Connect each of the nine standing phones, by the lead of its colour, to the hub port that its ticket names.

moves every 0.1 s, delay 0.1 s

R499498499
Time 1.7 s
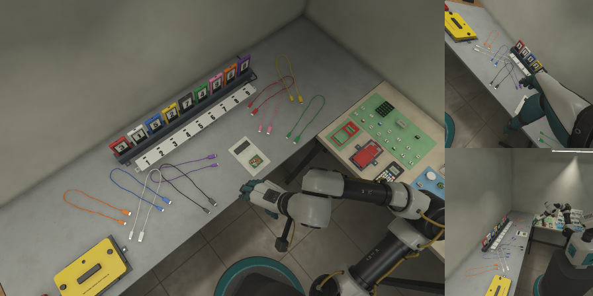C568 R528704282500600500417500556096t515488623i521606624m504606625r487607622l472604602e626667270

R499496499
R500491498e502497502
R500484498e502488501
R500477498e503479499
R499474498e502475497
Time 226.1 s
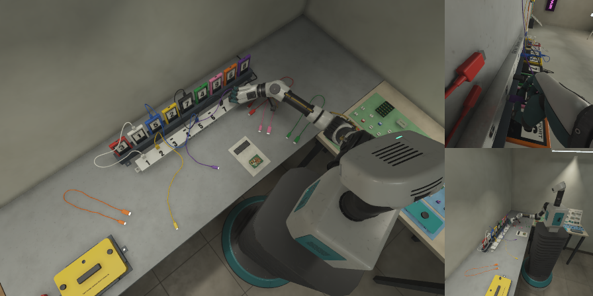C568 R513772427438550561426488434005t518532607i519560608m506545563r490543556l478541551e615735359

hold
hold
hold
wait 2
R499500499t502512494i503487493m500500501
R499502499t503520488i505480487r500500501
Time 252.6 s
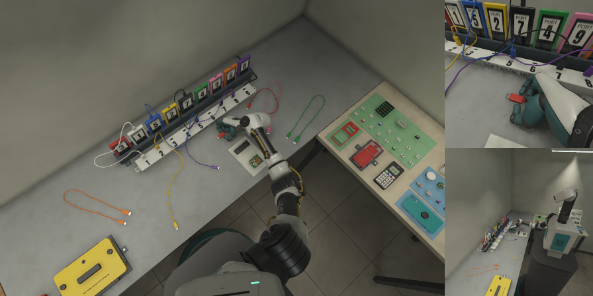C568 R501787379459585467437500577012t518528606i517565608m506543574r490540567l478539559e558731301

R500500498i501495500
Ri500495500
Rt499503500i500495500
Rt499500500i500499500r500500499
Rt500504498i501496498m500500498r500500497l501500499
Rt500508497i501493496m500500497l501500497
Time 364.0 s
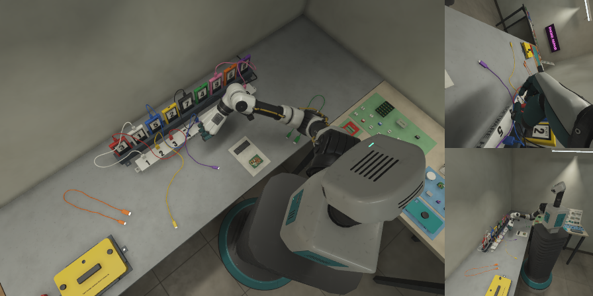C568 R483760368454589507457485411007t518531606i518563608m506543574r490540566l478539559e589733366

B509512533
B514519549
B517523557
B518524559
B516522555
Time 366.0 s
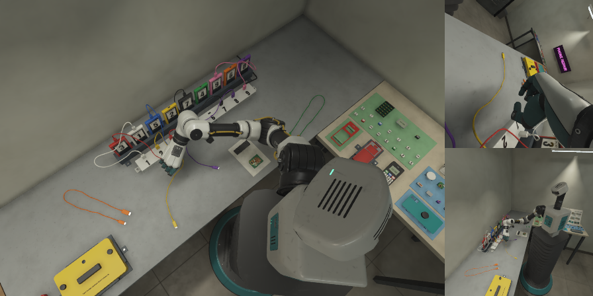C568 R449763332461592495481486403007t518531606i518563608m506543574r490540566l478539559e548733357

R541523514500501475500
R544520514500500477500
R543517511500499480500
R540515509501498483500
R532511507502498488500
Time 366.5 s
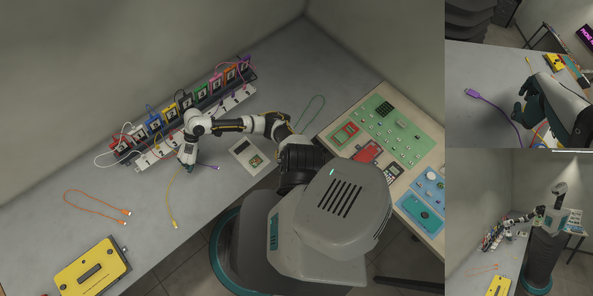C568 R472775339500600495476495403007t518531606i518563608m506543574r490540566l478539559e553729362

R522507504501498492500
R511503502501499496500
hold
hold
hold
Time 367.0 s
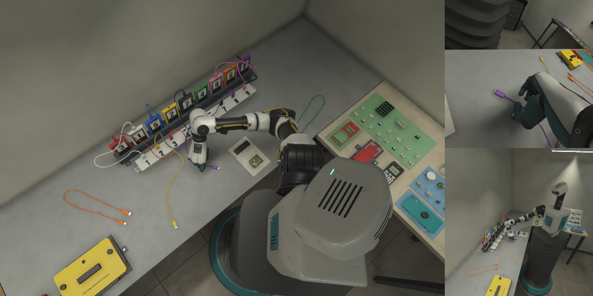C568 R483779342513599497478500403007t518531606i518563608m506543574r490540566l478539559e557727364

hold
R503504497
R507509495
R510512495
R511513495
R509512496
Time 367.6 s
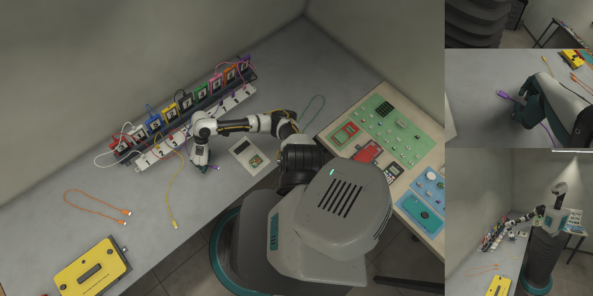C568 R485783341513599497478500403007t518531606i518563608m506543574r490540566l478539559e559728363

R507510496
R503507497
R501504498
R500501499
hold
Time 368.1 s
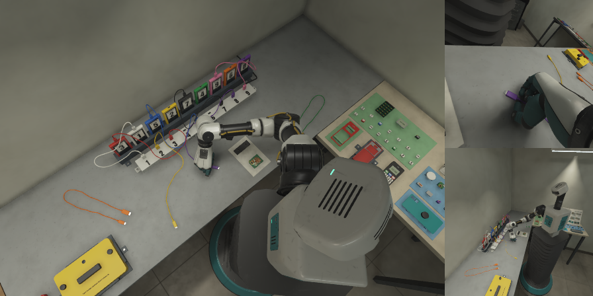C568 R488788340513599497478500403007t518531606i518563607m506543574r490540566l478539559e562730360

hold
Rt500505500i501496500
hold
Ri500495500
R500500499i500496500
Ri500496501
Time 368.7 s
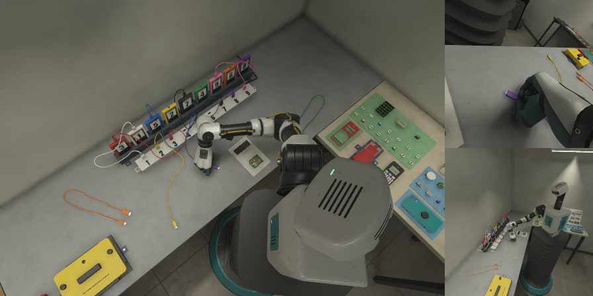C568 R488788340513599497478500403000t518536606i518558607m506543574r490540566l478539559e562730360

Rt500496501i501496501
Ri501496501
Ri500495500
Rt500505498i500496498r500500499
Rt501516492i502488491m500500497r500500497l501500498
Rt503525485i504482484
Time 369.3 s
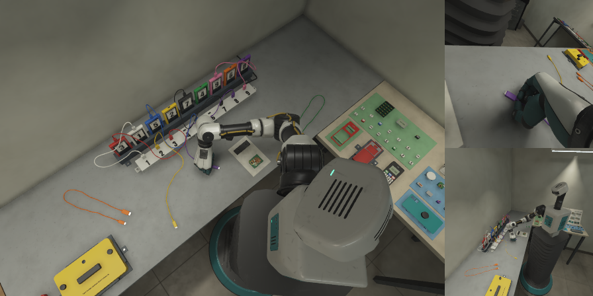C568 R488788339513599497478500403000t518534606i519552607m506543574r490540566l478539559e562730360

Rt503520488i504484488m500500497r500500497l501501497
Rt503520488i504483488m500500497r500500497
Rt503519489m500500497l501500498
Rt502516491i503485491m500500497r500500497l500500498
Rt503519488i504483488m500500497l500500498
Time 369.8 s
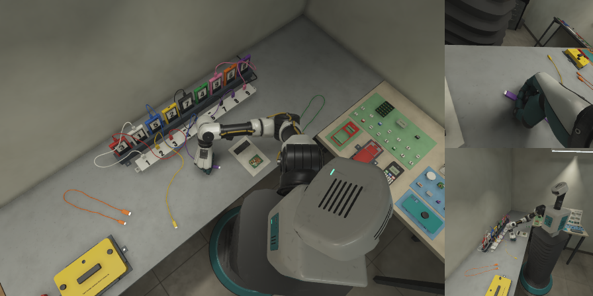C568 R488788340513599497478500403000t517538605i519551607m506543569r490540562l479540556e562730360

R499499499t504522485i505481485m500500497r500501497l500500498
R499497499t504524483i505479483m500500497r500501497l500501498
R499493499m500500497l500501498
R498488500t503521486i504481486r500501498l500501498
R495484501t503518489i504484489m500500497r500501498l500501498
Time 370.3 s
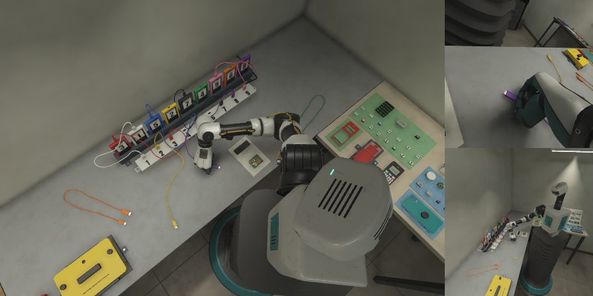C568 R488787340513599497478500403000t517538606i519551608m506544565r490541558l478541553e562729361

R491482501t502513493i503488492m500501498
R490482501r500501499l500501499
R490485501m500502500r499502499
R492490501
hold
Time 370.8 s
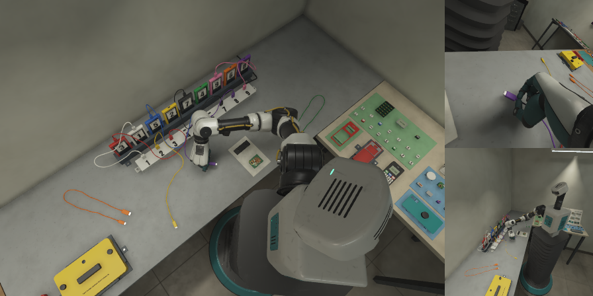C568 R484779341513599497478500403000t517538607i519552608m506545562r490543556l478542550e559726365

hold
hold
R491494496498500503500
R481488493496500507500
R470482489493501511500
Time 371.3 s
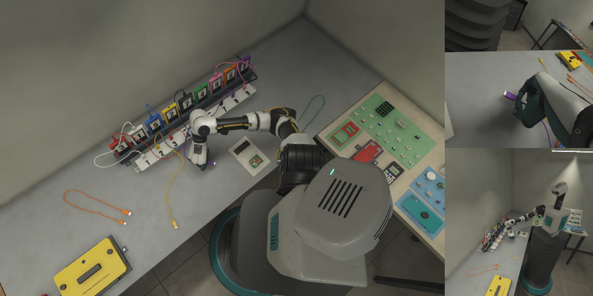C568 R482777340512599496478499403000t517538607i519552608m506546562r489544555l478542550e557727364

R463479486490501515500
R460476486488502518500
R461475489487502520500t502515491i503487490
R466474498489502520500t503517489i504484488
R471475506491502520500t503520487i504482486
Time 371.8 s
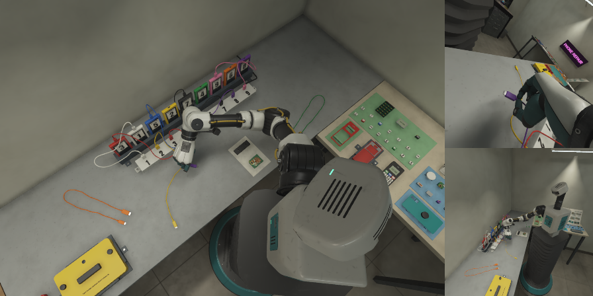C568 R461765334481595476480473406000t517538606i519552608m506546562r489544555l478542550e550726366

R479478510494502517500t504522485i505480484
R487484508497502512500t504524483i505479482
R494491504499502507500
Rt503519487i504482486m500500499
Rt502515491i503485490r500501499l500500499
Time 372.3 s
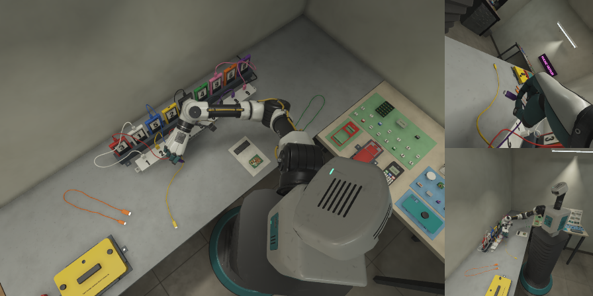C568 R452757338460587471484462409000t517539606i519552608m506546562r489544555l478542550e551720370

Rt502513492i502487491r500500499
Rl501500500
Rm500500501r500500501l501500501 B499499496
B496495483
B492489466
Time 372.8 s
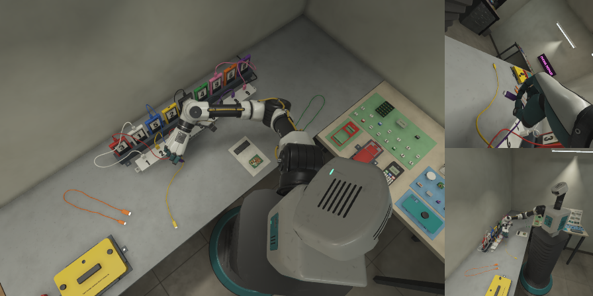C568 R453757339459587471483462409000t517538607i520552608m506546562r490544555l478542550e554720371

B489485451
B486482442
B484481437
B485481437
B487483444
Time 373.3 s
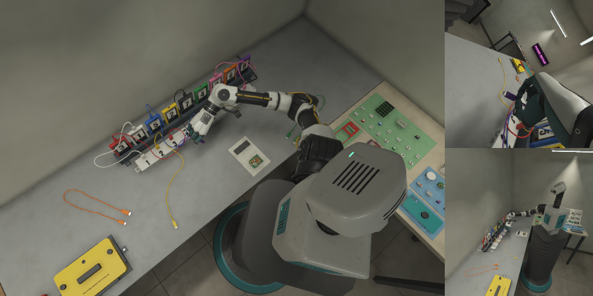C568 R477758363455587479467462414000t517538607i520552608m506546562r490544556l478542551e580720376

B489486455
R497499498 B493491470
B497496486
B499497489
B498492477
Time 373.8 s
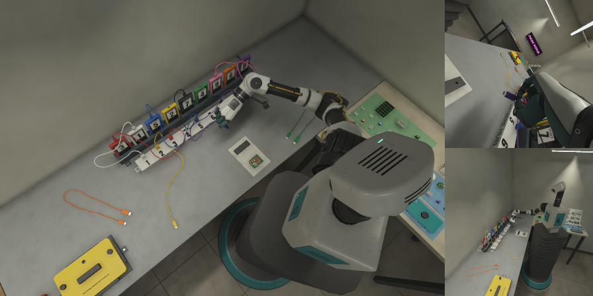C568 R499757378452586486455462419000t517538607i520552608m506546562r490544556l478542551e602720376

B496485460
B493480446
B492477438
B492476435
B492478438
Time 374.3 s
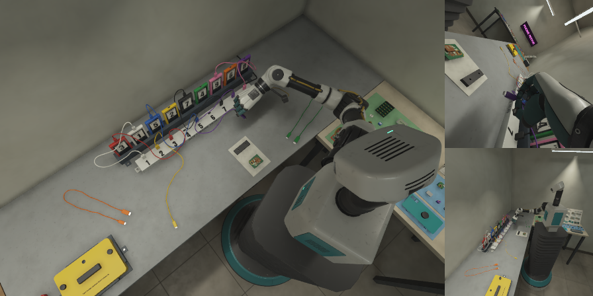C568 R523758394451587493442462428000t517538607i520552608m506546562r490544556l478542551e625720375

B493481446
B495486459
B497491475
hold
hold
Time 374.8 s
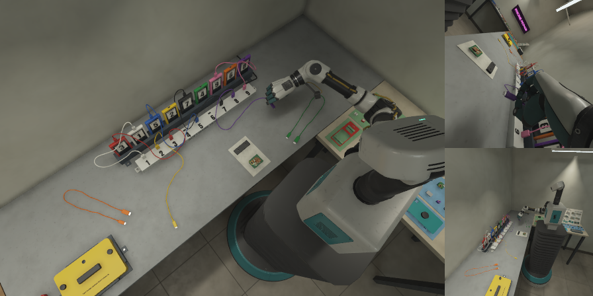C568 R553757406450586503430462439000t517538607i520552608m506546562r490544556l478542551e650720369

hold
hold
hold
hold
hold
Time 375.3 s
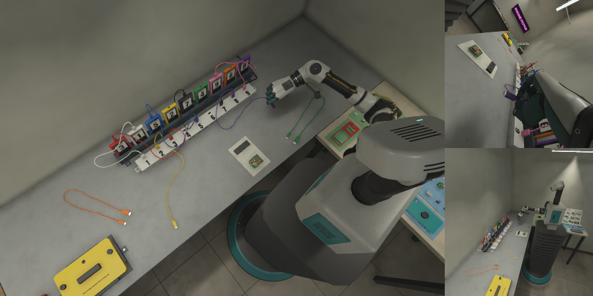C568 R552757406450587503430462439000t517538607i520552608m506546562r490544556l478542551e650720369

hold
hold
R492491506505500503500
R484482514510501507500
R477473522516501511500
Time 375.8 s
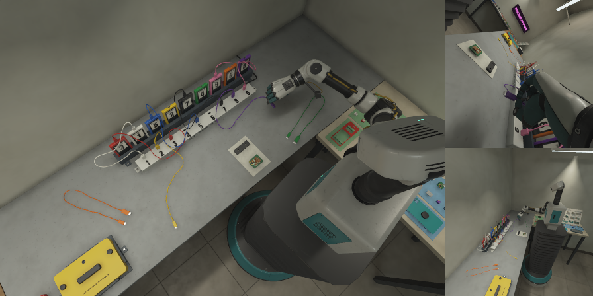C568 R551756407449586505431462438000t517538607i520552608m506546562r490544556l478542551e650720369

R473467528521501513500
R471463530523502514500
R470463530524503515500
R470463530525503516500i502487491r500499500
R471464531525504516500t502516490i502485489
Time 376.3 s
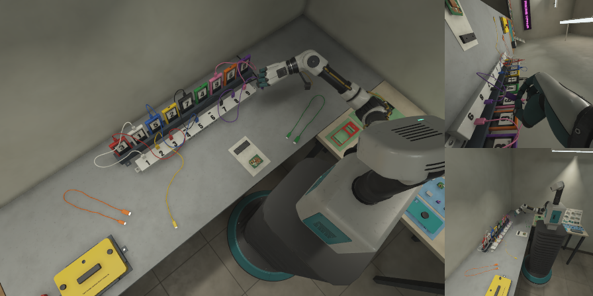C568 R537739423432564534437471428000t517538607i520552608m506546562r490544556l478542551e641722372

R473467532526507517500
R476473533526509517500
R481485536525511516500t503518488i504483487
R487497538522513514500t503521486i504481485
R495513538517513509500t504522484i505480483
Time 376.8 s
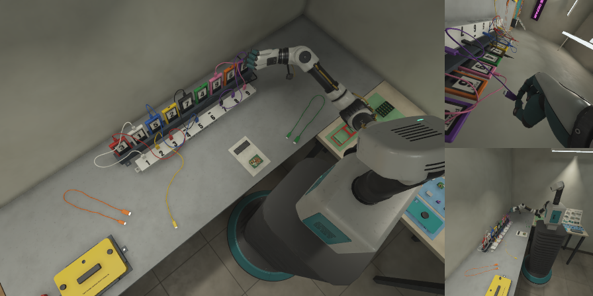C568 R524723442425520563434486426000t517538607i519552608m506546562r490543556l478542551e628728373

R501524534512512504500t503520487i504482486m500499501l500499501
R504525524506508501500t503517489i504484488r500500501
R505519515503505500500m500499502
R504510507m500500501l501500501
Rt502513492i503487491l501500500
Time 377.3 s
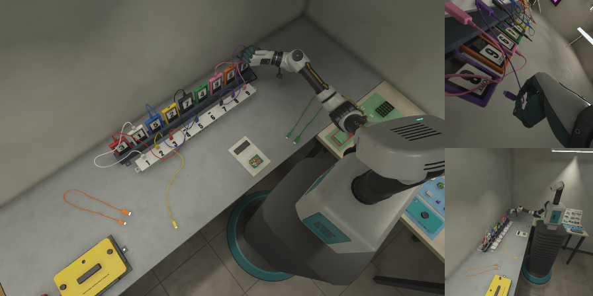C568 R524733459437501577423493437000t517538607i519552608m507545563r490543557l478541551e620731372

Rt502510494i502490493
Rt502507496i502493495
Rt501505498i501495497m500500502r500499502l501499502
Rt501506497i500494496m500499503r500499503
hold
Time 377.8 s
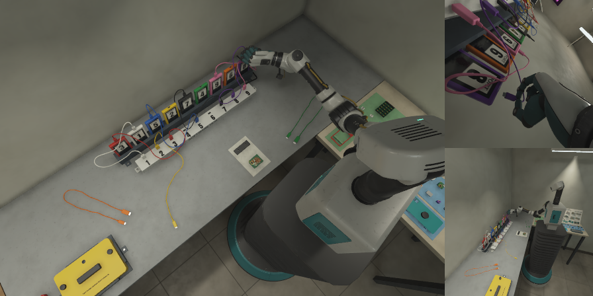C568 R525734460437501578422494437000t517538607i522552609m507545564r490543557l478541552e620730372

R500497498t501507496i500493495l500500501
R500497497
Rt502509496i502492495
R500498498
Rt502510495i502491494m500501499r500500499l500500499
